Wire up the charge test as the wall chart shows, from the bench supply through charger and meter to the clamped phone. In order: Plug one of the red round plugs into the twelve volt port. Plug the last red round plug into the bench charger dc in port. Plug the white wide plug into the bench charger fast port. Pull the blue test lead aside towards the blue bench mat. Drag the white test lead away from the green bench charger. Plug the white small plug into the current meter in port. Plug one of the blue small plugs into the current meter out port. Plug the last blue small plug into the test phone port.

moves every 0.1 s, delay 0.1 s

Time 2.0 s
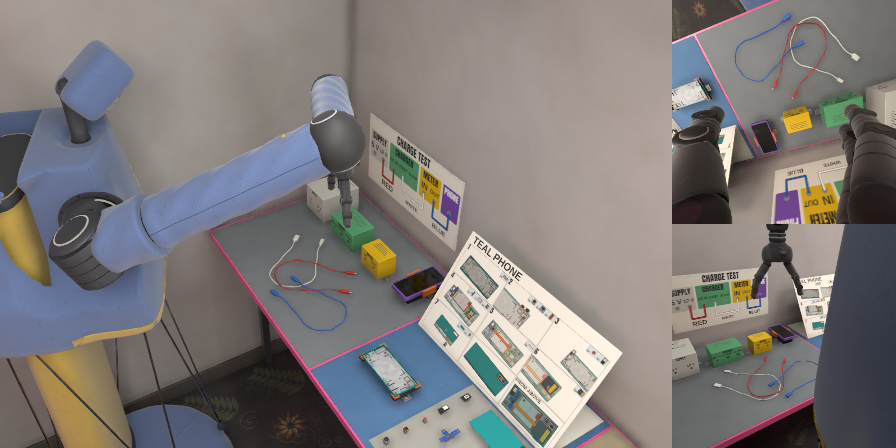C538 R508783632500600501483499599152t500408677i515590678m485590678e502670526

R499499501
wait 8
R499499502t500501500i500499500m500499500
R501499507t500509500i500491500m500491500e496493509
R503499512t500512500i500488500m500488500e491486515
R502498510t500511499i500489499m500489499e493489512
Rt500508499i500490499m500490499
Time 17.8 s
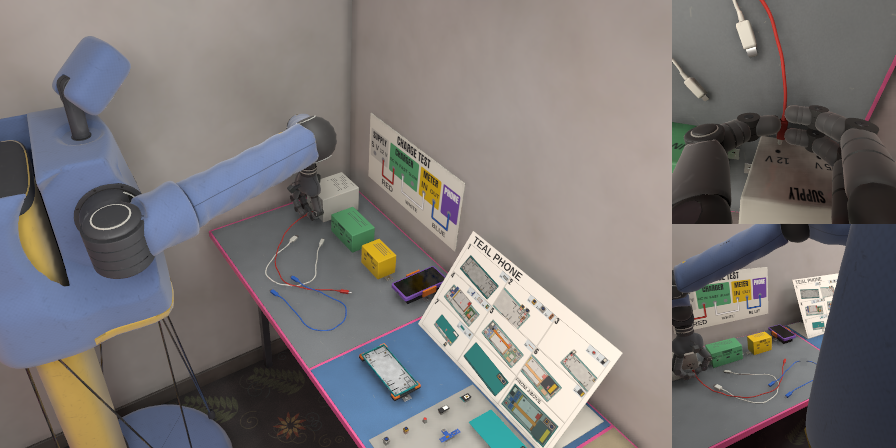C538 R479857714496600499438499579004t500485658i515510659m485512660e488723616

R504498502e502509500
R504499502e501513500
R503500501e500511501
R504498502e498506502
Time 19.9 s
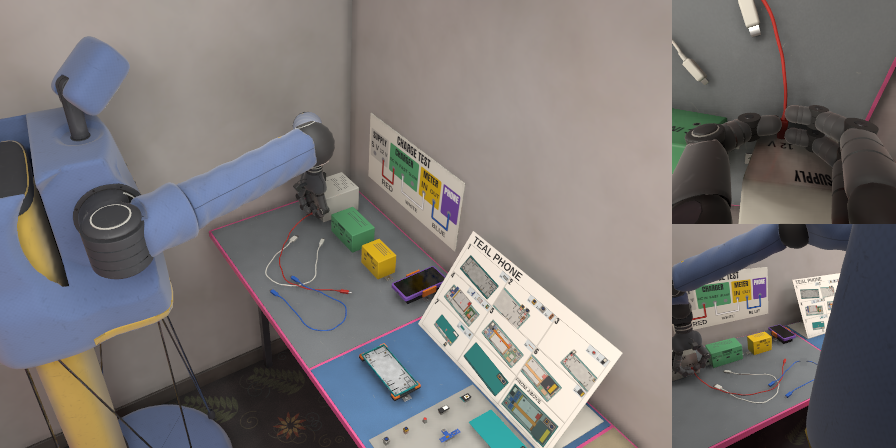C538 R484857716497600499438498579003t500485659i515510660m485512660e487727617

hold
R498498499500499500500
hold
hold
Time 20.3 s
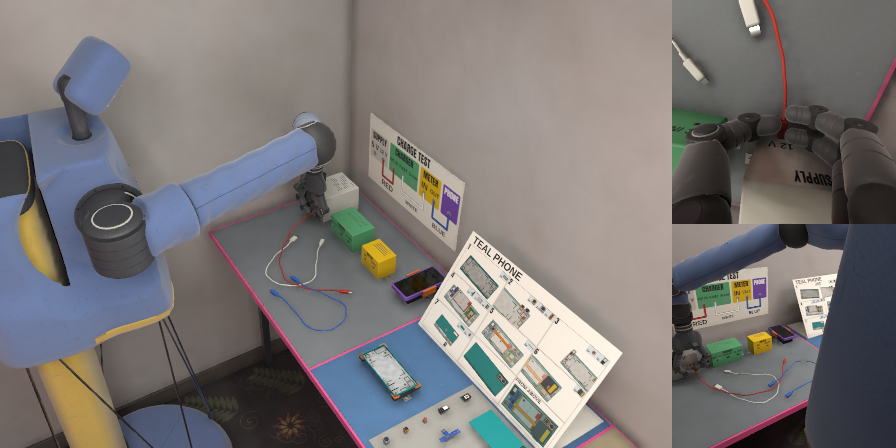C538 R484857716497600499438499578003t500485659i515510660m485512660e488727616

Rt500517489i500487492m500485492
Rt500508494i500496496m500494495
Rt500497499i500506499m500504499
Rt500493501i500510500m500508500
R498499499t500492501i500510501m500508500
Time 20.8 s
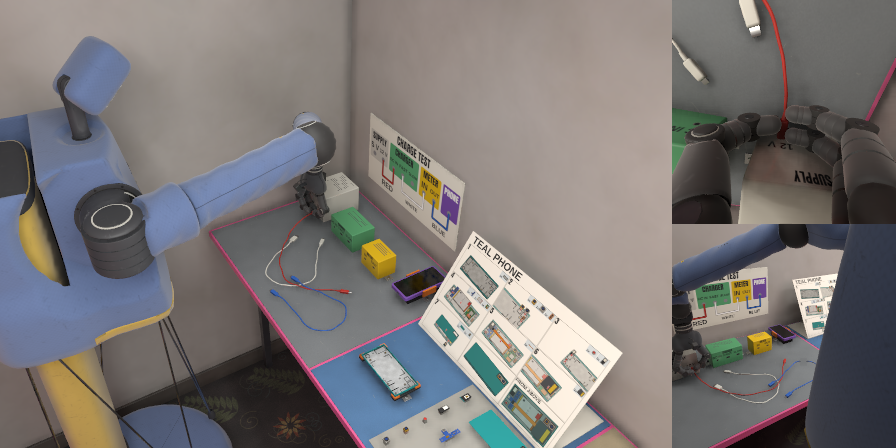C538 R484857716497600499438498578005t500485658i515512659m485513660e487727616

R499499499t500495500i500506501
Ri500502500m500502500
hold
R499496499t500501500
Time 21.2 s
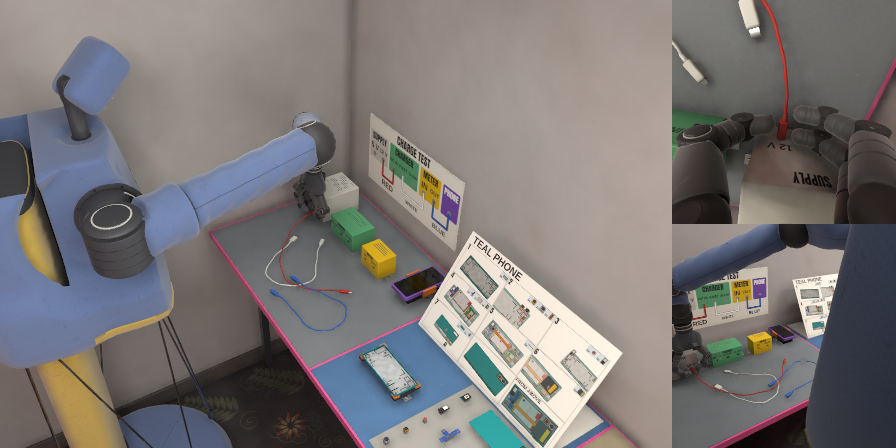C538 R483857716497600499438499578020t500478658i515520660m485520660e487727616

R499491499
R498486498
R496483497
R495483497
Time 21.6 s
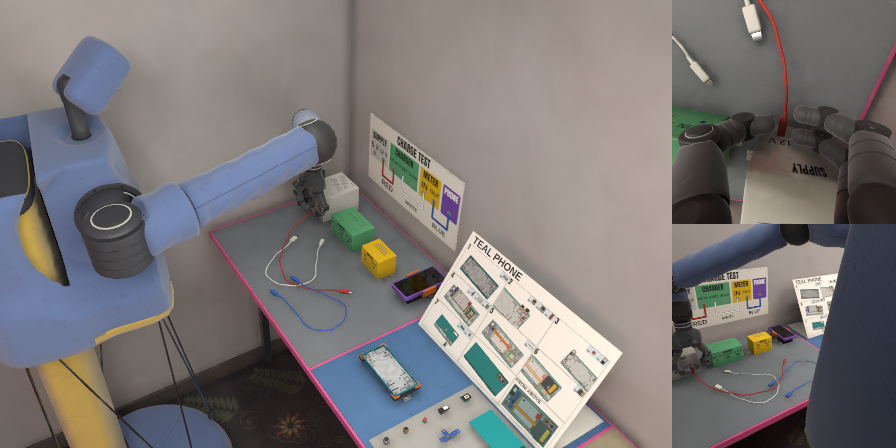C538 R483854716497600499438498578019t500479659i515520660m485520660e488725616

R495486498
R496491498
hold
hold
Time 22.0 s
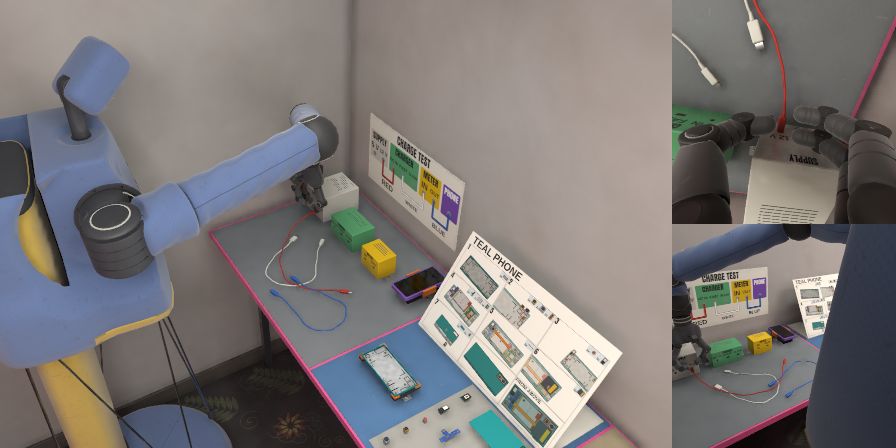C538 R481849715497600499438498578019t500479659i515520660m485520660e489722614

hold
R503498487500503500500t500497500i500502500m500502500
R506497473500506500500e519496478
R512496459501509500500
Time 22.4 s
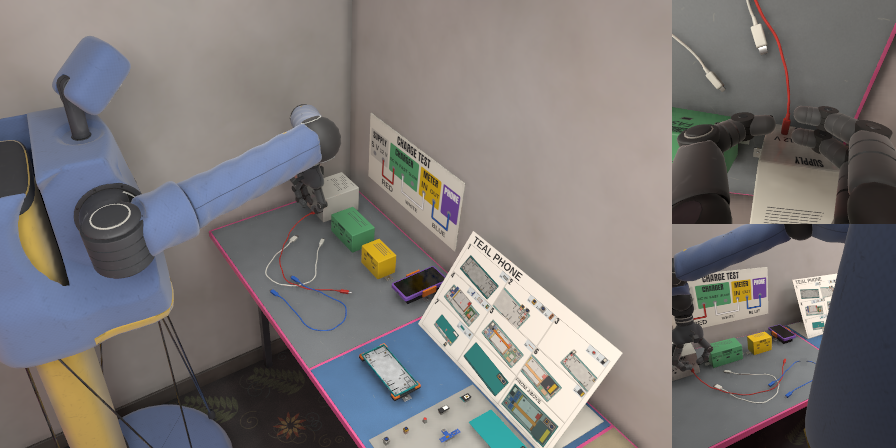C538 R482849711497600499440499580021t500477659i515521660m485521660e491721612

R513495450501511500500
R515495444501512500500
R515496442500513500500e533499447
R515496442500513500500e529498447
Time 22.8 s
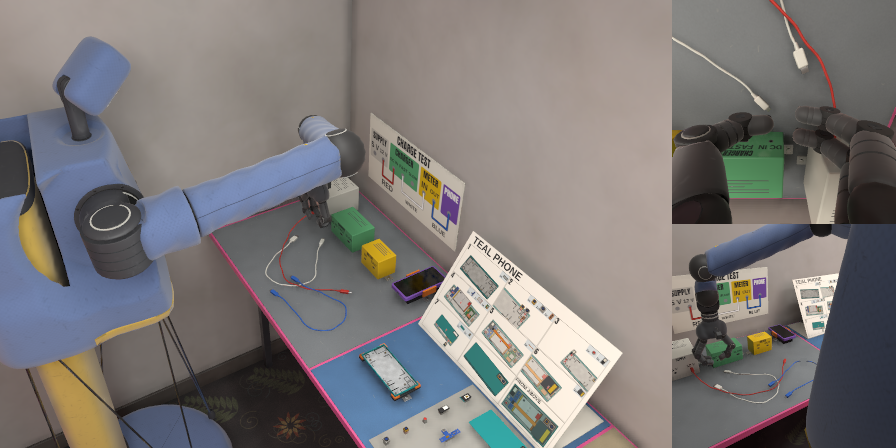C538 R488847690498600502454497589024t500476659i515522660m485522660e505719593

R515496443500513500500e527499445
R515497443500513501500e524500444
R516496443500513501500e521499444
R515497443500513500500e518501444
